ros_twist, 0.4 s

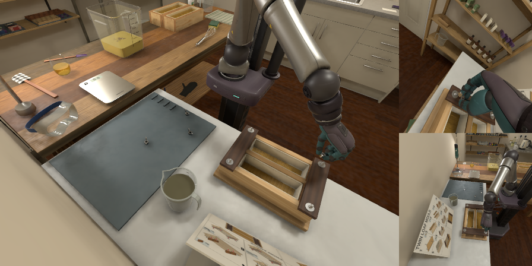R 328 477 153, 0 0 -100, 1 100 0, 7, tips 14 34 125, 23 56 126, 6 56 125, -10 43 55, -22 42 51. Base. Camera 848 344 625, -55 -35 -76, -59 81 5

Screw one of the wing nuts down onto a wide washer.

twist: {linear: {x: -0.005, y: 0.015, z: -0.034}, angular: {x: 0.00, y: 0.01, z: 0.03}}
gripper: {position: 0.000}
thumb: {thumb_x: 0.000, thumb_y: 0.000, thumb_z: 0.000}
index: {index_x: 0.000, index_y: 0.000, index_z: 0.000}
middle: {middle_x: 0.000, middle_y: 0.000, middle_z: 0.000}
ring: {ring_x: 0.000, ring_y: 0.000, ring_z: 0.000}
little: {little_x: 0.000, little_y: 0.000, little_z: 0.000}
cmd_vel: {linear: {x: 0.000, y: 0.000}, angular: {z: 0.000}}
